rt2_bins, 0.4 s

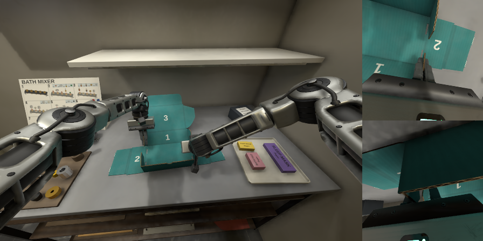R 499 -113 830, 63 0 -78, 0 100 0, 26. L 539 106 850, -33 0 -94, 0 100 0, 2. Base. Head -8 38. Camera 123 -12 1290, 78 -11 -62, -14 -99 0

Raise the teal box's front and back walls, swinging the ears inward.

0 136 128 123 129 133 128 194 122 127 126 128 99 128 254 128 128 128 128 128
